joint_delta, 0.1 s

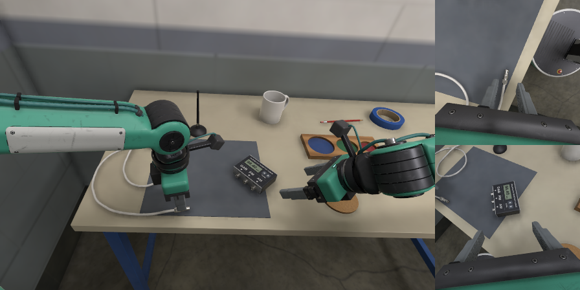R joints 104 36 -108 136 53 -57 72, 466 -22 96, 47 43 -77, 68 -73 0, 92. L joints 119 58 -124 130 97 -69 -13, 438 250 61, 1 -7 -100, -98 -19 0, 34. Torso joints 566. Camera 119 195 528, 73 -5 -68, -1 -100 6

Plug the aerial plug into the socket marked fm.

L497501498499496502499500
